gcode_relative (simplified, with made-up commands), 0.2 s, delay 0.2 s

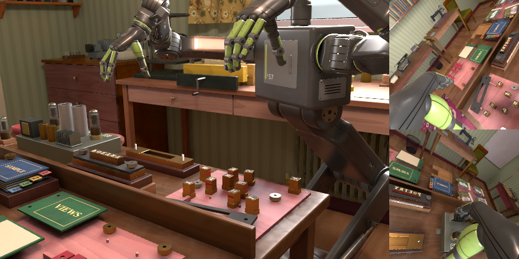R 562 -105 243, 0 0 -100, 100 0 0, 96, tips 15 -12 123, 21 106 124, 4 106 125, -13 107 122, -28 104 102. L 454 376 306, 0 0 -100, -100 0 0, 96, tips 15 12 123, 21 -106 124, 4 -106 125, -13 -107 122, -28 -104 102. Base. Camera 891 996 375, -43 -87 -25, -89 45 -3

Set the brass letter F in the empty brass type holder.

T1 G91 G1 X0.0 Y0.4 Z0.0
M100 (base) 24.3 -38.9 3.5
